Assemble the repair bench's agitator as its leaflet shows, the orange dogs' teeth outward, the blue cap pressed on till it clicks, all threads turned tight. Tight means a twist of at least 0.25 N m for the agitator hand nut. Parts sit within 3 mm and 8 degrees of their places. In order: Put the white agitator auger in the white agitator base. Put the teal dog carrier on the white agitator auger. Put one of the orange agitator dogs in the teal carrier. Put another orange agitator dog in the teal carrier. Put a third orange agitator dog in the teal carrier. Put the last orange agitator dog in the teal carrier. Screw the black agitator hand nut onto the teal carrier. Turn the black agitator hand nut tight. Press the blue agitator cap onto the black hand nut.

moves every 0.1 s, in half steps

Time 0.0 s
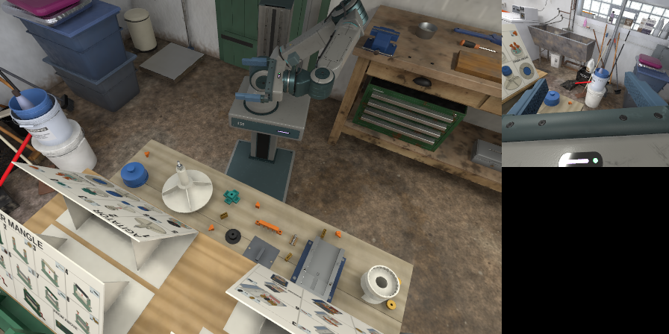C554 R491627424402507518515470594110e584614494

R496502502
R497500499
R496496497500498500500
R495488494502496499500
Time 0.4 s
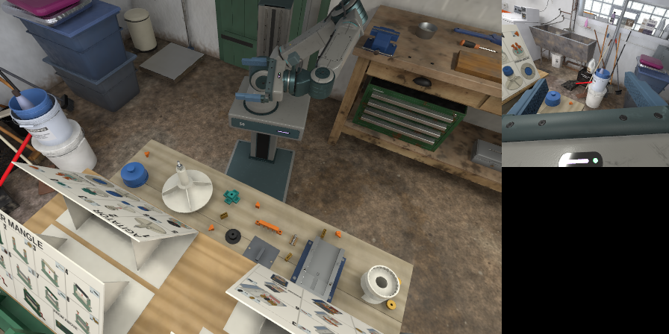C554 R491626424402507517514470594110e584614494

R491480491503494501500
R488474484504490503500e485482510
R486468480505486502500e477476516
R482460478505482502500e473472518
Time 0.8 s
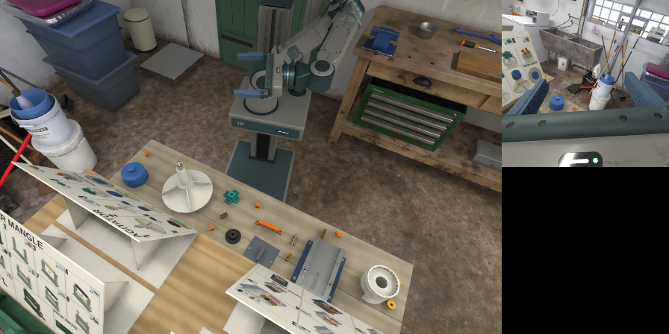C554 R489620420401506509506467594110e580610496

R480454472505480502500e471470519
R480450468506478504500e465468520
R478446464509476505500e459466520
R476444461509476505500e452464520
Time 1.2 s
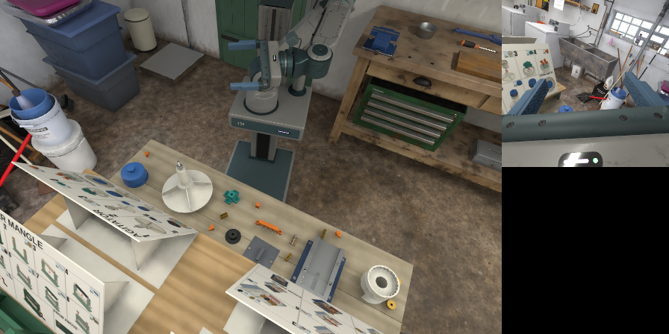C554 R485608413400503492492461592110e571602501

R474446457509474504500e444462519
R474450453509472504500e437460518
R476454452508472503500e434460515
R480464447507474501500e427464510
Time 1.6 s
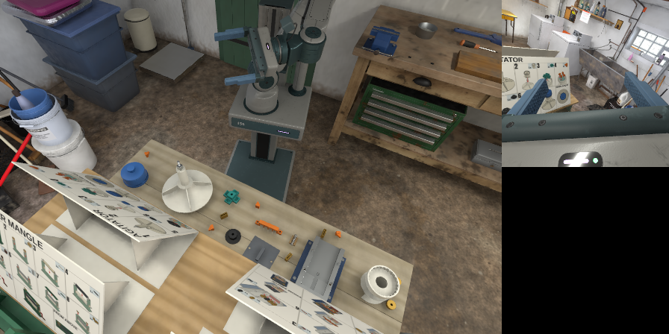C554 R480598402404502472474455586110e557593504

R488474444505474497500e422466505
R493486441503474492500e418468501
R503500438501474488500e413470492
R513514436498476483500e409476483
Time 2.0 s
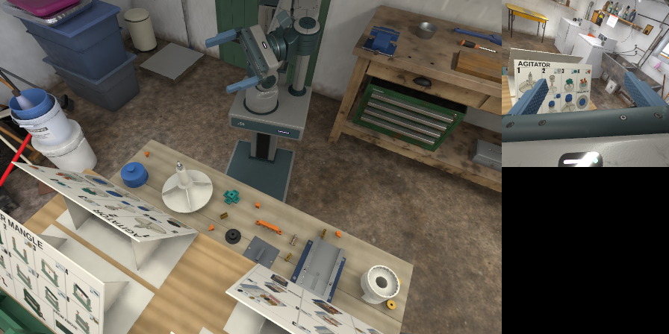C554 R480596388411510455455456578110e538586504

R523524435498478479500e408482472
R533534432498478474500e408488463
R542544432501480470500e411492450
R549552431504482471500e413500438
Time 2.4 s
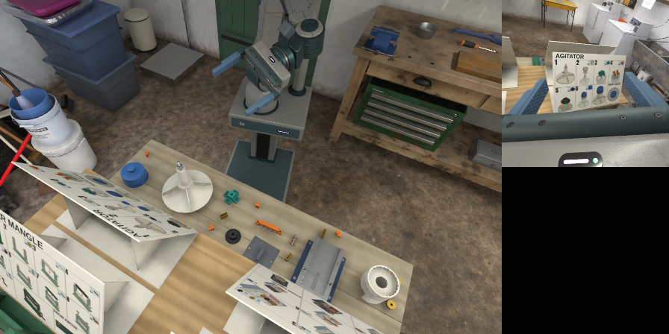C554 R489604374423526442436467570110e519583496

R558560431505482471500e418508429
R566568431507482470500
R568572435510484471500
R578580437511482472500
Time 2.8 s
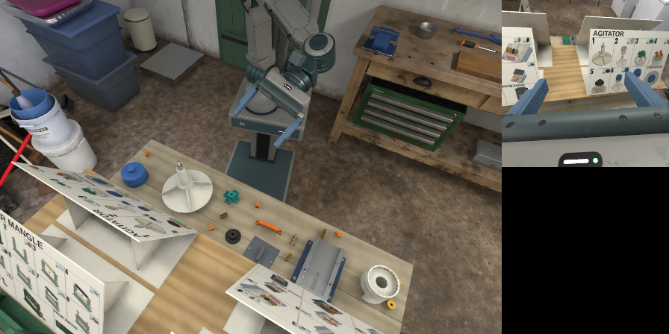C554 R504619359438546436422479559110e503586479

R587584437512482474500e459540400
R592582439514480475500e468548395
R595582435514476479500e482554395
R599578433513472482500e491558397
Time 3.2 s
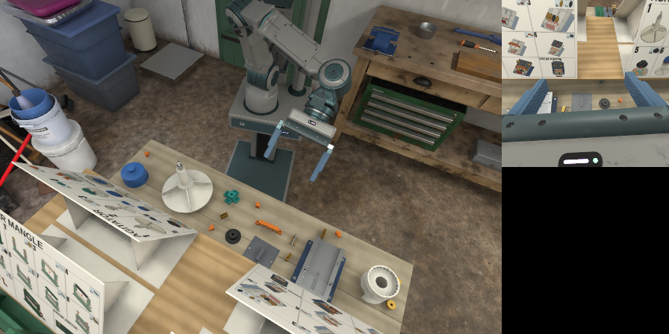C554 R526637345458561433411487544110e496596457

R604574431510468484500e500564402
R600570428506466486500e508570407
R600566426503464487500e513574413
R599564429501462488500e518574420
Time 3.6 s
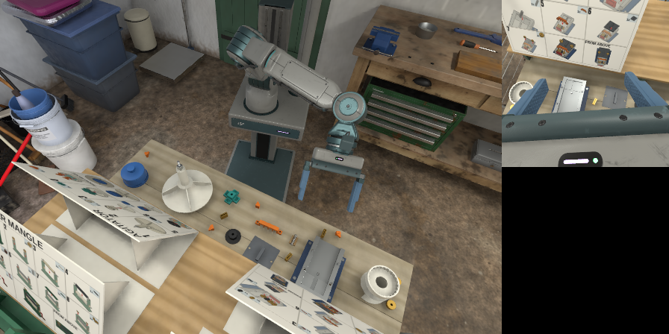C554 R549652329482568429402495520110e497611437

R593562431498462492500e524576426
R589562436496464493500e527576433
R582562441495468494500e529576441
R577564448495470494500e530576447
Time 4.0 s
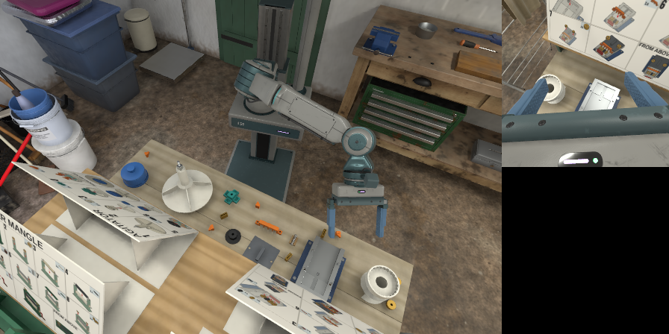C554 R568666316504568427400500495110e502627423

R572566455496472496500e531574455
R565566464494476496500e534570461
R560564468495478498500e534568470
R554562473495480498500e533566472
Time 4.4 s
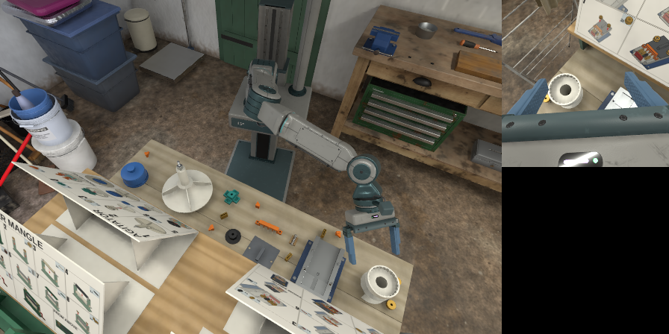C554 R583681308518566427403501477110e508643414

R547560479495482498500e531558478
R541558484496486500500e531554482
R537552488496488500500e530550485
R531548491496488500500e525546488
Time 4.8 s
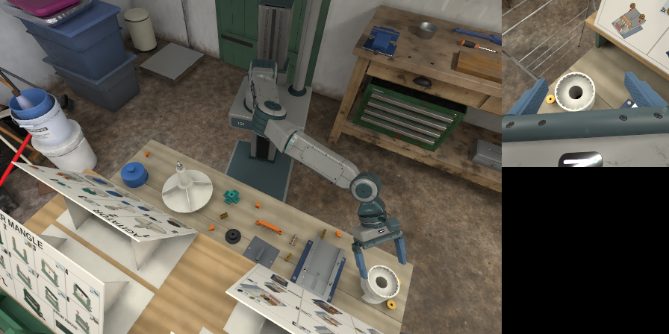C554 R593693305526564428406501467110e514654410

R526542494497490499500
R521534496498494501500
R515528499498494501500
R511518499
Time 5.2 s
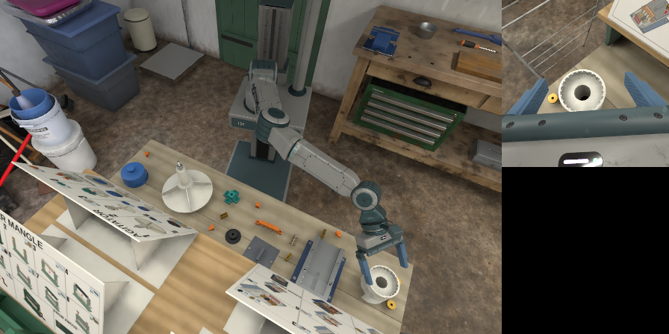C554 R597700304530563428408500462110e517660409

R504510498
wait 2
R496500502
hold
R497504504
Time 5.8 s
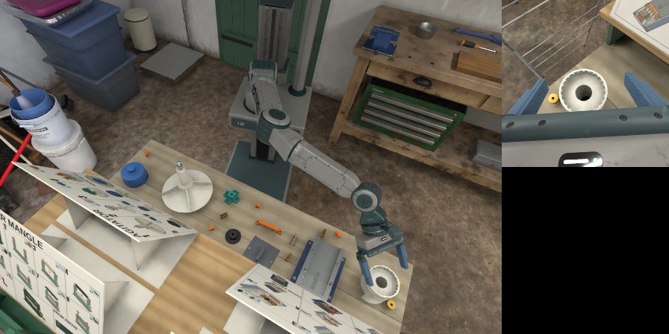C554 R598701304530563428408500462110e518661409

R499524507
R503544510
R506554508
R507550501
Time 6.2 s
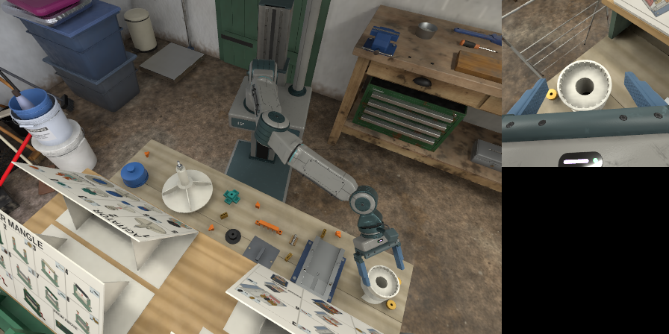C554 R599709305530563428408500462110e517664408

R507540492
R506532481
R507528479
R508528480
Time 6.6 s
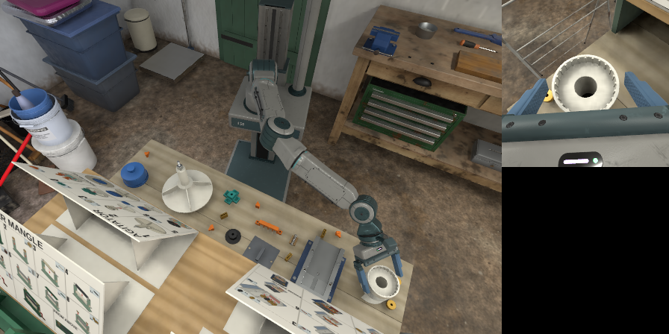C554 R601717301530563428408500461110e523670408

R507524483
R504522485
R502512490
R499504498
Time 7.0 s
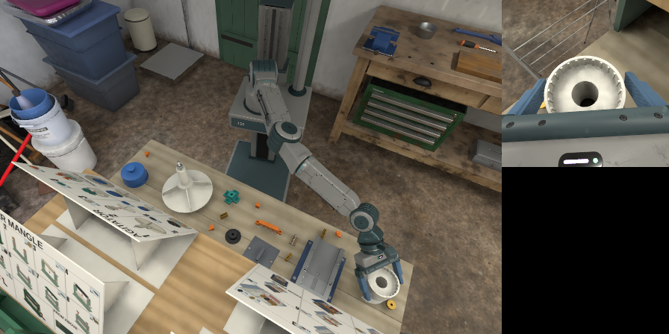C554 R602722298530563429408500461110e529675408

hold
hold
hold
R496500502500500500460
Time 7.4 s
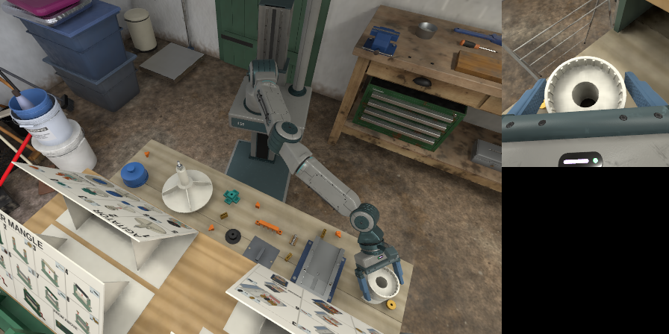C554 R602721298530563428408500462105e529674408

R496500502500500500460
R498500501500500500460
R498500501500500500490
R499500503500500500490
R499500503500500500490
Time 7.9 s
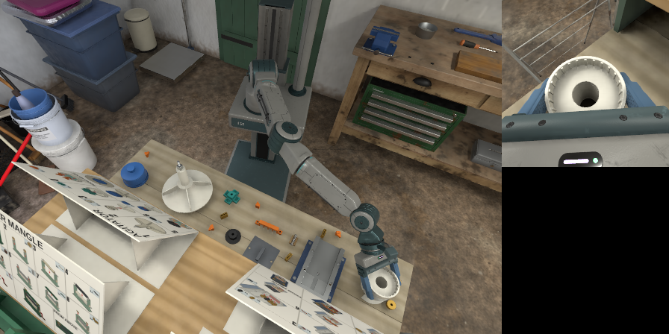C554 R602721298530563428408500462090e529674408

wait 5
R496500502
hold
R495498503
hold
hold
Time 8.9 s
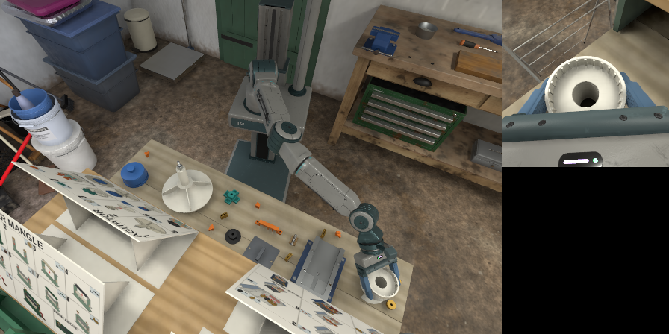C554 R602721298530563428408500461090e528674408

R499498503
R499494503
R499474503
R499450503
R497432504499502498500
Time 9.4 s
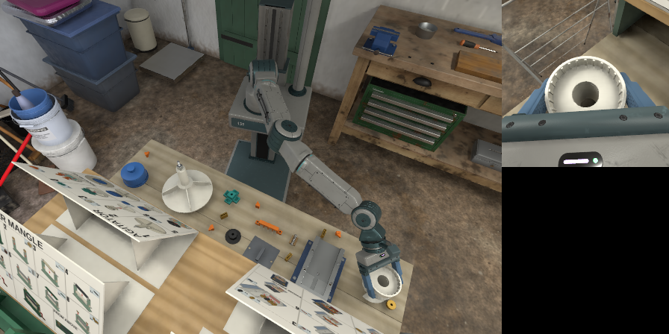C554 R602716298530563428408500462090e528672408

R491426504499504498500
R466426517500508500500e465454502
R436430534500512500500e424448500
R415444544500512500500e402444506
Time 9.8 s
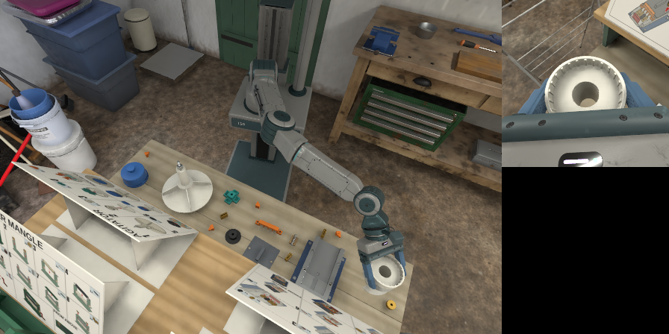C554 R596701302526563426406500467090e519661409

R406460549500512500500
R404472550500512500500
R402476551502512499500
R402478551502512499500
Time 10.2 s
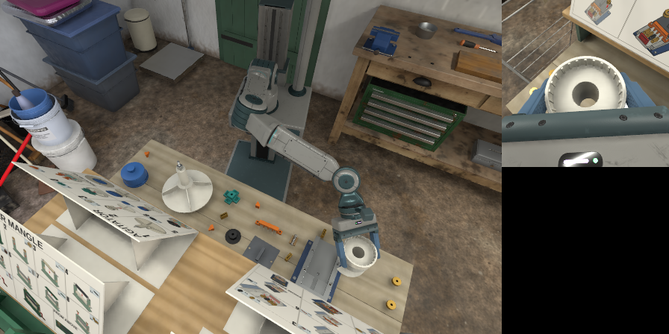C554 R576693312519562424403500476090e496649413

R403478552500510500500e417462535
R402476551500510500500e421464539
R400476550502512499500e426464544
R401478551502512499500e430466548
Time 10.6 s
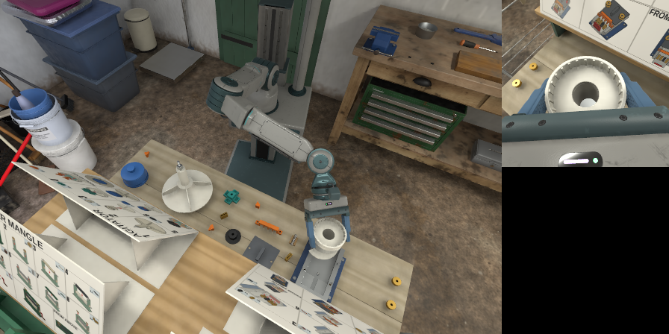C554 R555688323513563423401500484090e478640422

R401478551500512500500e434466552
R400476551500512500500e437468558
R402476551500512500500e441468561
R402478551502512499500e444470563
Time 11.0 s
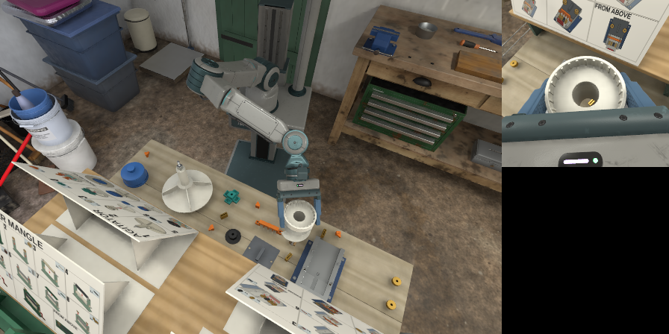C554 R534683334506562422400500492090e463633436

R400478551503512501500e446472567
R400476551500512500500
R400476551500512500500
R400476551500512500500e458478577
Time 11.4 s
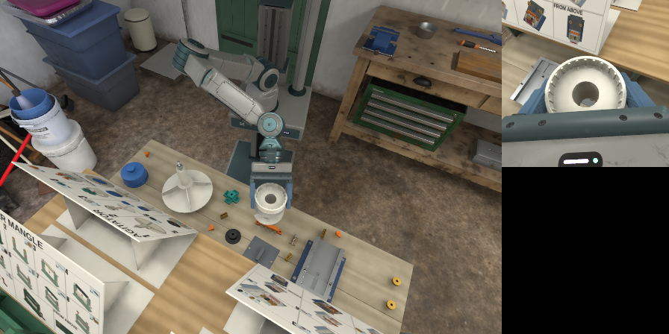C554 R513678345499563422400500501090e451627452

R402476550500512500500e458484579
R402478550500510500500e464486580
R402476550500510500500e467486583
R400476551500512500500e472490583
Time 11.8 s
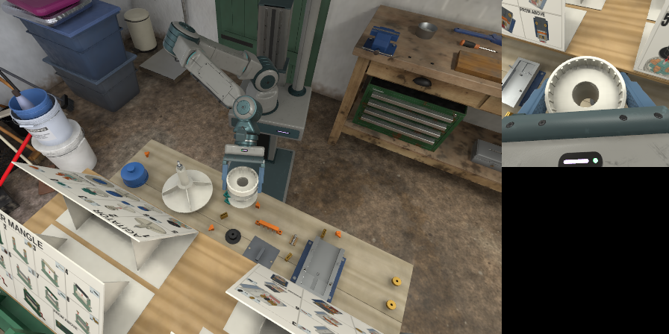C554 R492673356493562422400500509090e442624470

R401478553502512499500e475494581
R403476552502512499500e478496582
R402476550500512500500e482498580
R402476550500512500500e485502579
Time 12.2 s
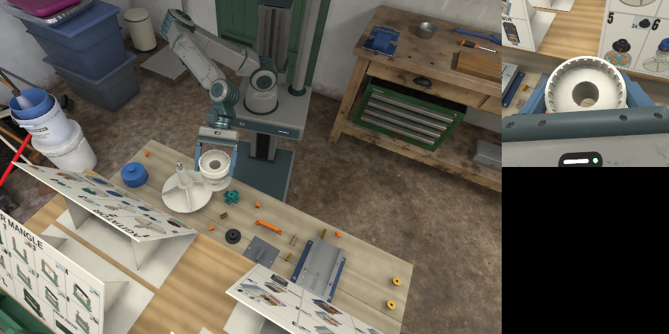C554 R472668368486563424402500518090e436623489

R402478550500512500500e489506577
R403480552500512500500e491508576
R403484552500512500500e492512571
R411492546500510500500
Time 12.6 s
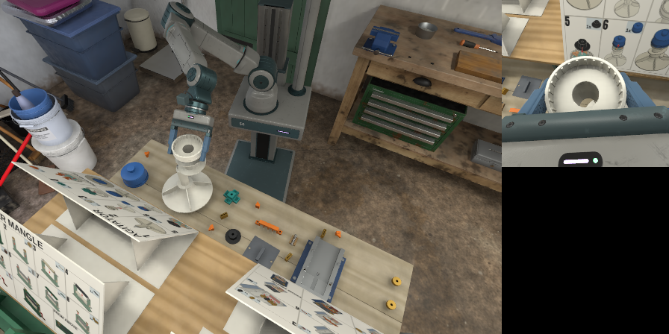C554 R451663379479563425404500527090e434626506

R422500541500510500500
R442506531500508500500
R460510522
R478508511500502500500
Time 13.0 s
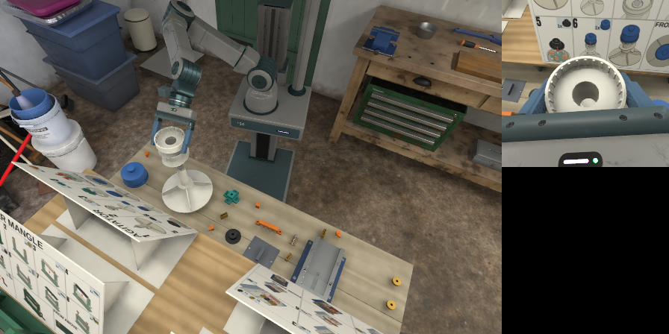C554 R438664386476563426405500531090e433628515

hold
R498500501
hold
R496494502
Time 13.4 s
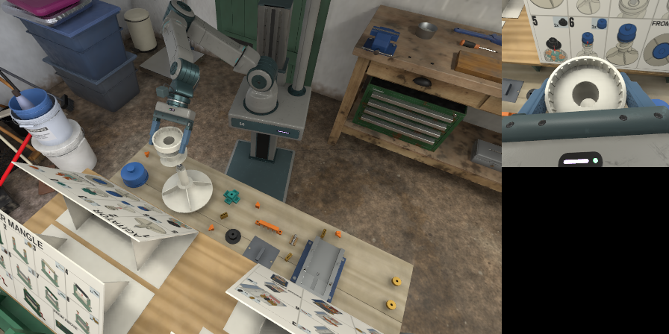C554 R437664386475563426405500532090e433629515

R495472504
R490454516e507492514
R473466544e503508543
R453492572e502526572
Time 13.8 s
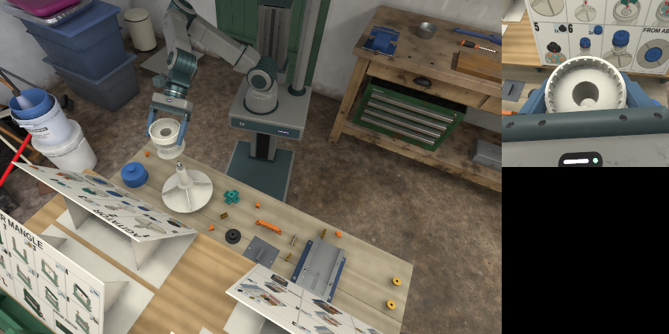C554 R435658390475563426405500532090e434628520

R444512585e502540586
R444524585e506546584
R447532582e508550581
R449536578e510552575
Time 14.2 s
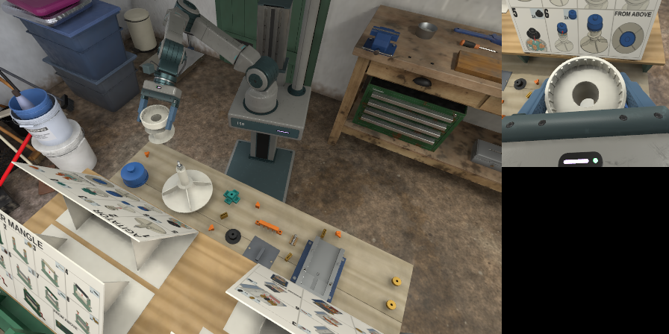C554 R423662409475562426405500532090e435639539

R456542568e512550565
R462544554502502499500e510546553
R474538537
R484530521
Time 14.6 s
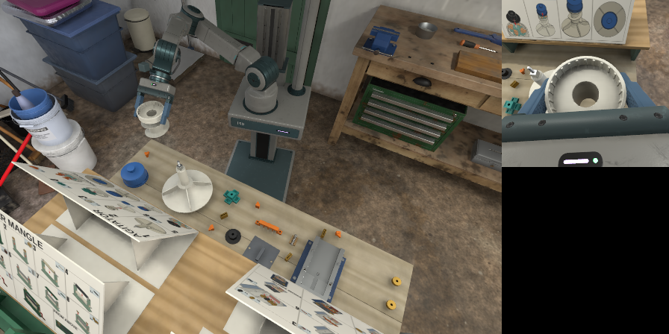C554 R415670422475563426405500533090e437648551

R493520508
hold
hold
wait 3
R500502496
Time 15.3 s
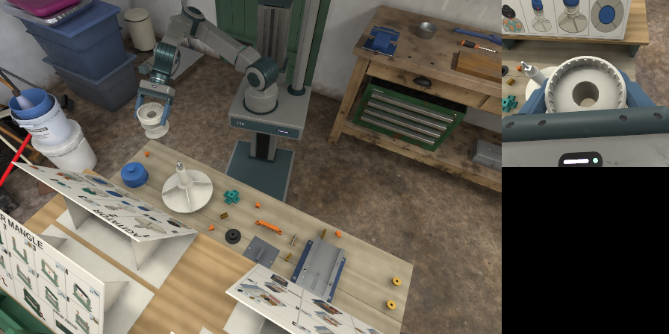C554 R414673423475563427405500533090e437650552

hold
hold
R499500498
hold
R502498495
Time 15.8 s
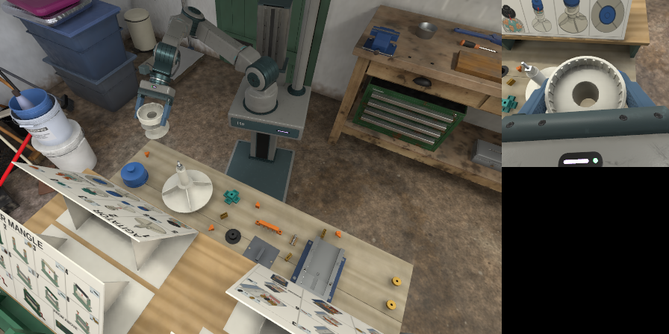C554 R414673423475563427405500533090e437650552

R513488476
R529478455
R542470435
R548468425e484454432
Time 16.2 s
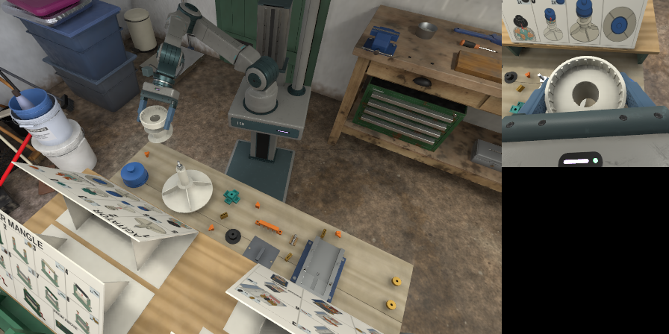C554 R421667412475563427405500533090e435643544

R553474421
R553482421
R551492422
R548500425
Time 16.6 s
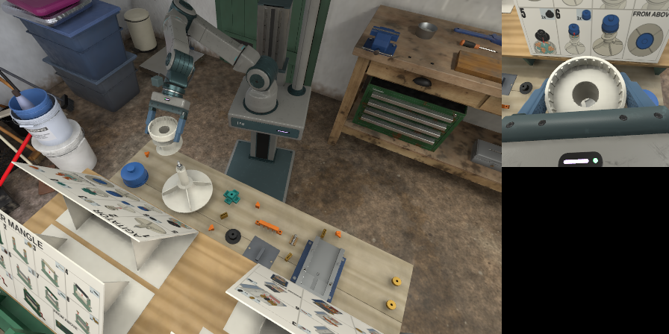C554 R433664395475563427405500533090e433633526

R543508432e494480429
R535518445e493492436
R516538470
R505552491
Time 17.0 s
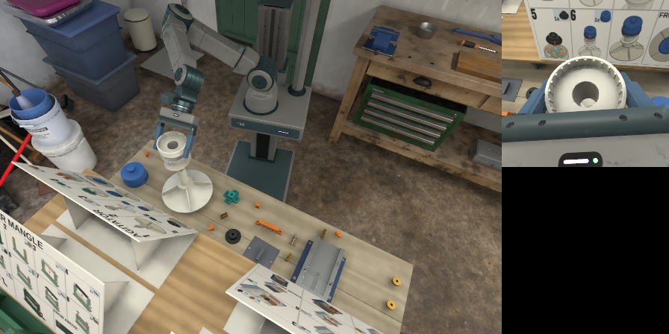C554 R440670385475563427406500533090e431630513

R499552503
R496542502
R498524501
hold
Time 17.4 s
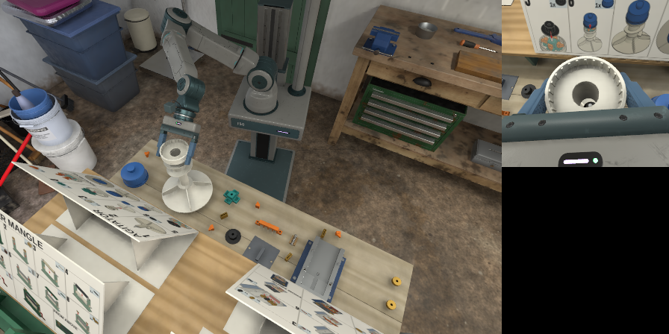C554 R440678385475563427405500533090e430634513

hold
hold
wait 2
R496500502
hold
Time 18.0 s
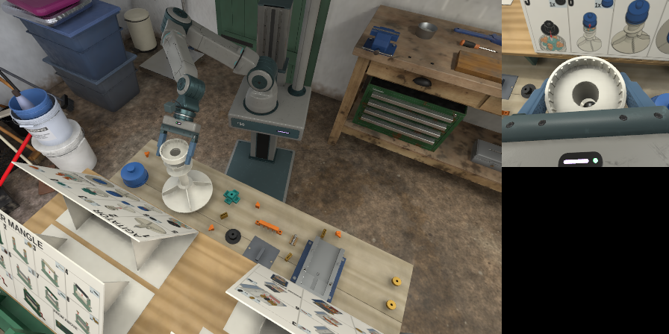C554 R439678386475563427405500533090e430633513

hold
R498500501
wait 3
R498502501
R498504501
R498508501
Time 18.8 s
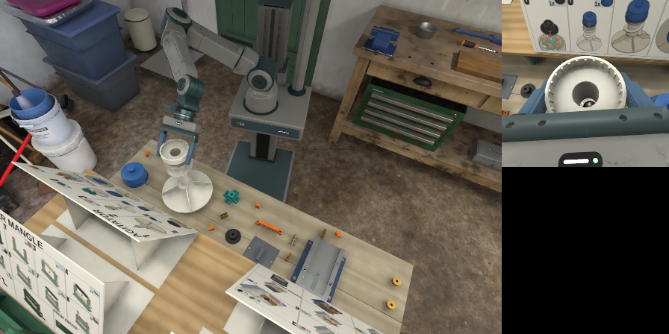C554 R439678386475563427405500533090e430634513

R498510501
R498510501
R498508501
R498510501e492512497
